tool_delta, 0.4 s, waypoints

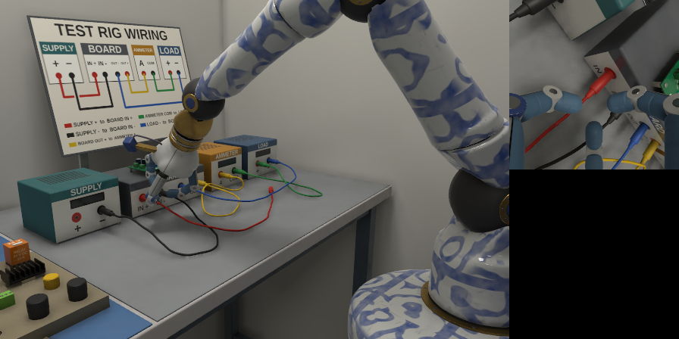R -198 265 840, -44 81 39, 29 -29 91, 28, tips 0 -22 133, 20 11 133, -18 11 133. Base. Camera 323, 0 25 97, 100 0 0

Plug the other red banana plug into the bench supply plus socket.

R425544457483489527499t500501500i498500500m500500500 B500500500
